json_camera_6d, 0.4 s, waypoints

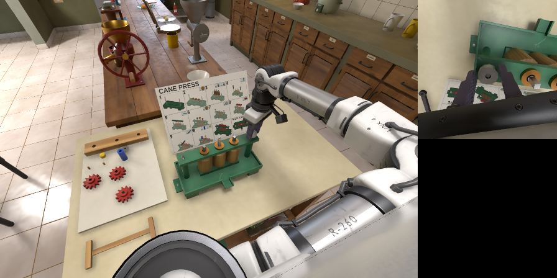R 164 -23 669, -2 67 75, -70 52 -49, 39. Base. Head -22 49. Camera 679, 0 -66 -75
{"arm": {"position": [0.164, -0.023, 0.669], "rotation": [0.710, 0.536, -0.457, -0.704, 0.519, -0.485], "gripper": 0.039}, "base": [0.000, 0.000, 0.000], "head": [-0.383, 0.849]}

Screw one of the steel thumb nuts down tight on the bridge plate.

{"arm": {"position": [0.164, -0.023, 0.669], "rotation": [0.923, 0.302, -0.239, -0.384, 0.678, -0.627], "gripper": 0.039}, "base": [0.000, 0.000, 0.000], "head": [-0.382, 0.849]}
